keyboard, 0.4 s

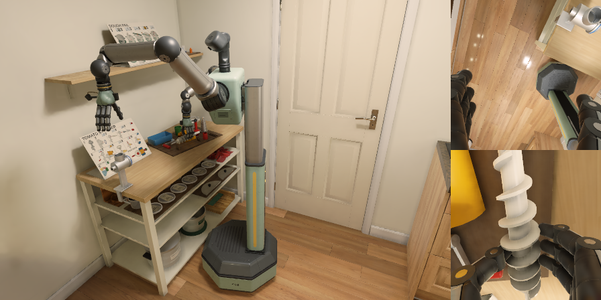R -333 798 1986, -8 99 -11, 72 -2 -69, 33, tips 0 -25 145, 23 23 146, 0 25 147, -23 23 147. L -530 397 1205, 0 100 0, 17 0 99, 126, tips 0 76 145, 23 -74 147, 0 -74 147, -23 -74 147. Base. Camera 886, -2 42 91, 100 5 0

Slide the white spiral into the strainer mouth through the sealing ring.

R> a38 r64 s70 k4 l4 x15 L> s1
